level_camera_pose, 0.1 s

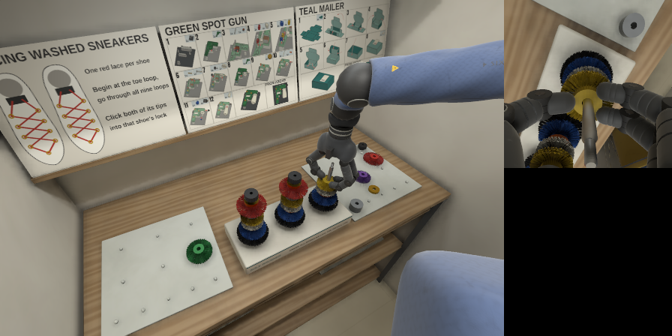R 229 574 549, 1 100 -3, 75 -3 -67, 23, tips 0 -26 159, 15 18 160, -15 20 161. Base. Camera 1542, -2 68 73, 100 2 0
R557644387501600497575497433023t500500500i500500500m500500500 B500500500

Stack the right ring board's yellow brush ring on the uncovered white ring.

R557643387501600497575497433025t500498500i500502500m500502500
